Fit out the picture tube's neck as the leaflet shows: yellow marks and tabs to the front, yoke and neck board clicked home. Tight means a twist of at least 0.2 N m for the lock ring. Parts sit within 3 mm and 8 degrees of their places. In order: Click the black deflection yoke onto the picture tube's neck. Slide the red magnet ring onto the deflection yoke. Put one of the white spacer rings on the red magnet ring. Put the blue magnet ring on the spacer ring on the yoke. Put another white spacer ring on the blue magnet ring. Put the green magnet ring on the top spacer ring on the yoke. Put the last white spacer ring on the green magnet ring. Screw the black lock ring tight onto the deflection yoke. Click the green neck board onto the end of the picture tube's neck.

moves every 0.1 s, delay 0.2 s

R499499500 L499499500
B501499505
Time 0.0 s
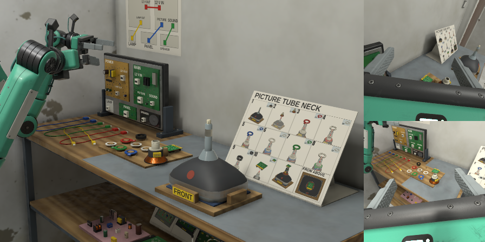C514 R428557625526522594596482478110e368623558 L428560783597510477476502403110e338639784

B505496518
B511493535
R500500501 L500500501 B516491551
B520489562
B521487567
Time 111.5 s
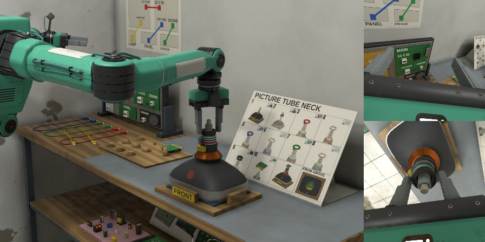C514 R520609643500600500587500549053e458556573 L402560816599510513513502401110e317639784

R499499500499461500500
R499499500499478500500
hold
hold
R498499500500500499460
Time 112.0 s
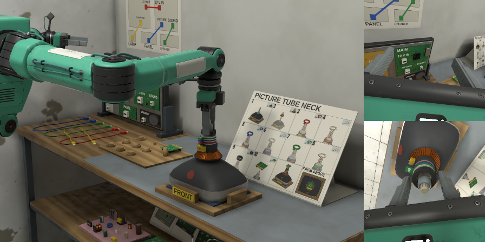C514 R520609643500600500527500596053e459557573 L402560815599510513513502401110e317639784

R498499500500500499460
R498498500500500500460
R498498500500500500490
R498498500500501500490
R498498500500510500490
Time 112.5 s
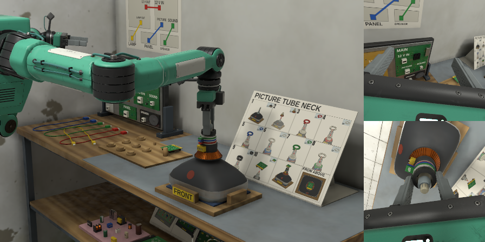C514 R520609643500600500526500597043e458557573 L402560815599510513513502401110e317639784

R498498500501522500500
R498499500501538500500
R498499500501551500500
R498499500501557500500
R498499500501560500500
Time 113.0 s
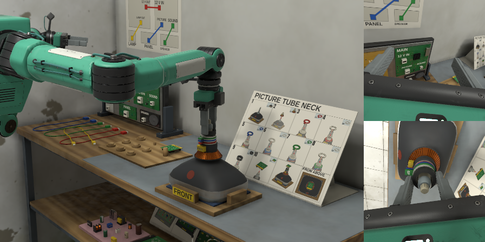C514 R520609643500600500554500584043e458557573 L402560816599510513513502401110e317639784

R498499500501560500500e501498500
R498499500501561500500
R498499500501560500500
R498499500501560500500
R498499500500560500500
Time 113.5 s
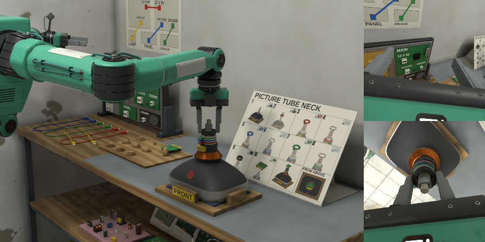C514 R520609643500600500600500494043e459556573 L402560815599510513513502401110e317639785

R498499500500560500500
R498499500500560500500
R498499500501559500500
R498499500501559500500
R498499500501559500500
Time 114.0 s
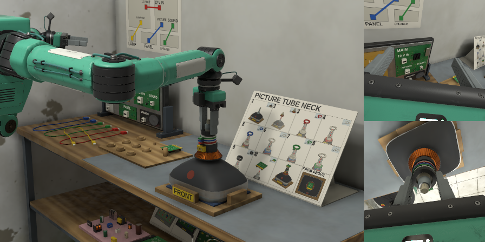C514 R520609643500600500541500409043e458557573 L402560815599510513513502401110e317639785

R498499500501560500500
R498499500501560500500e501497500
R498499500502560500500
R498499501502560500500
R498499501501560500500
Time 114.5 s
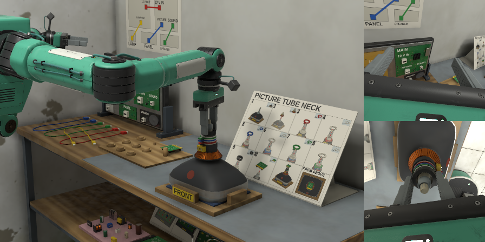C514 R520609643500600499440499420043e459557573 L402560815599510513513502401110e317639785

R498498500501558499500
R498498500501550499500
R498498500501539499500
R498498500500523499500
hold
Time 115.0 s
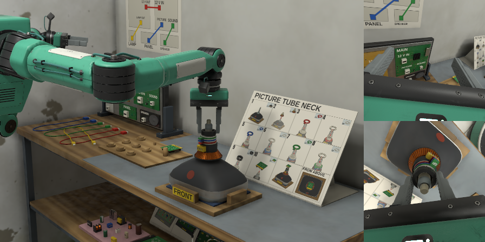C514 R520609643499600500401499511043e458557573 L402560815599510513513502401110e317639784

hold
hold
R498498500500500500510
hold
hold
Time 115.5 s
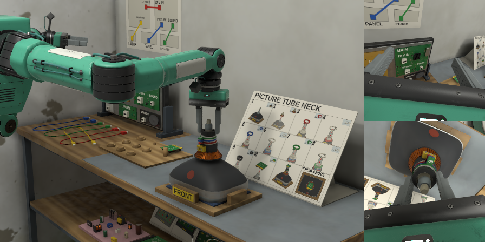C514 R520609643500600500405500531043e458557573 L402560815599510513513502401110e317639784

hold
R499499500500495499500
R499499501500484499500
R499499500500470500500
R499499500499455500500
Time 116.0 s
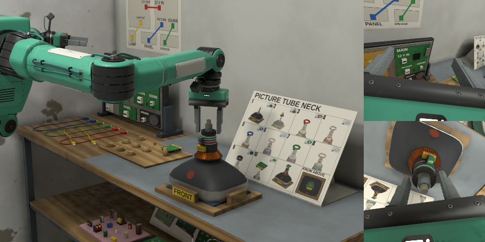C514 R520609643500600500403500526053e458557573 L402560815599510513513502401110e317639784

R499499500499444499500
R498498501500440499500
R498498500500440500500
R498498500499441500500
R499499500499440499500
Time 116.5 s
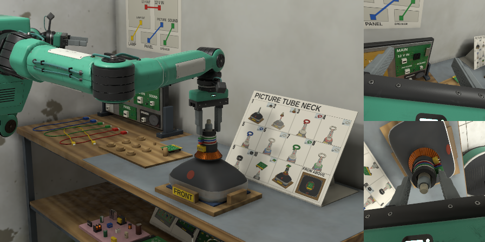C514 R520609643500600500419500441053e458557573 L402560815599510513513502401110e317639784

R499499501500440499500
R499499500500439500500e502497501
R498498500499440500500
R499498500499440499500
R498499500500440500500
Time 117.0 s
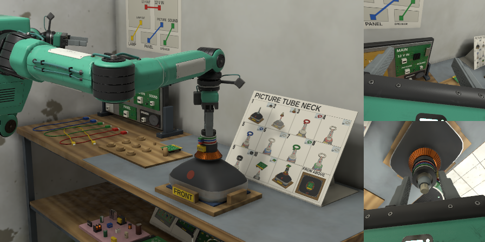C514 R520609643500600500514500401053e458557573 L402560815599510513513502401110e317639784

R498499500500440500500
R499499500500440500500
R499498500500440499500
R499498500500440499500
R498499500499440499500
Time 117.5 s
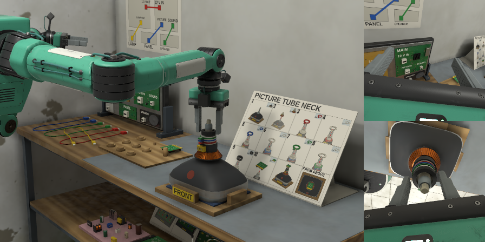C514 R520609643500600500594500466053e458557573 L402560815599510513513502401110e317639784

R498499500499440500500
R499499501499441500500
R499498501500441500500
R498498500500445500500
R498498499499455500500
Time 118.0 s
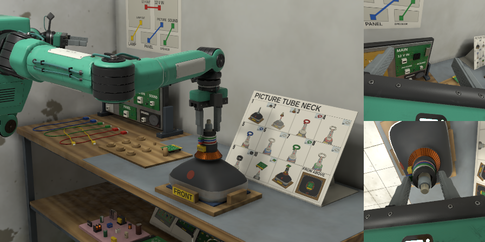C514 R520609643500600500575500567053e458557573 L402560815599510513513502401110e317639784

R499499500499470500500
R499499501500485500500
hold
hold
R498499500500500500460
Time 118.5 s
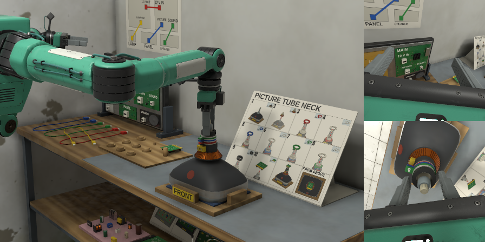C514 R520609643500600500525500597053e459557573 L402560816599510513513502401110e317639784

R498499500500500500460
R499499500500500500460
R499499500500500499490
R499499500500501499490
R499499500500510500490
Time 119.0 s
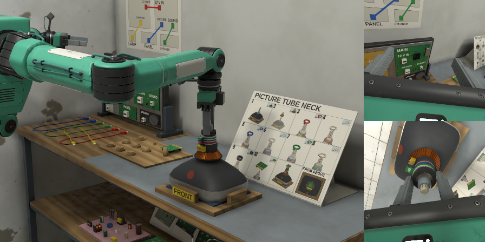C514 R520609643500600500525500597043e458557573 L402560815599510513513502401110e317639784

R499499500500522500500
R499499500500538500500e502497501
R499499500500551500500
R499499500501557500500
R499499500501560500500
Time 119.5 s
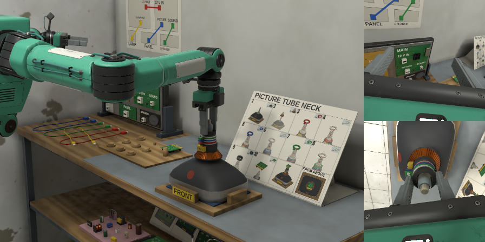C514 R520609643500600500569500573043e459556573 L402560816599510513513502401110e317639784

R499499500501560500500
R498499500500559500500
R498499500500559500500
R498499500501560500500
R498499500501561500500
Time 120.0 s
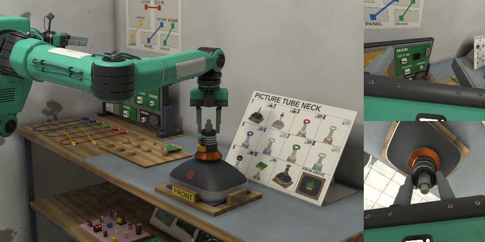C514 R520609643500600500599500485043e459557573 L402560815599510513513502401110e317639784

R498499500501560500500
R498499500501559501500
R498499500501560501500
R498499500501560501500
R497499500501559500500
